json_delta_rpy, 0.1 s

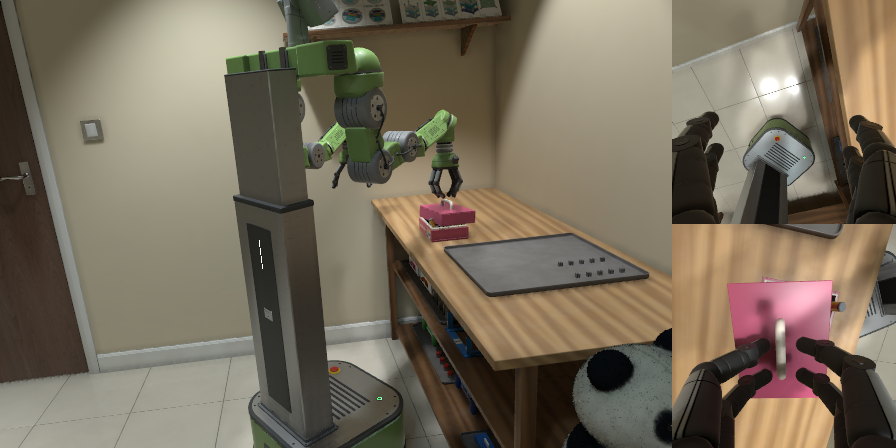R 547 -99 145, -10 -9 -99, -93 36 5, 25, tips 18 -21 147, 18 20 146, -18 20 147, -18 -21 146. L 474 343 146, 0 0 -100, 62 -79 0, 126, tips 18 74 147, 18 -74 147, -18 -74 147, -18 74 147. Base. Camera -867 -1296 581, 58 77 -27, 78 -62 -8

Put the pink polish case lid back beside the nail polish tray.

{"right": {"position": {"x": 0.6, "y": -0.2, "z": -2.9}}}
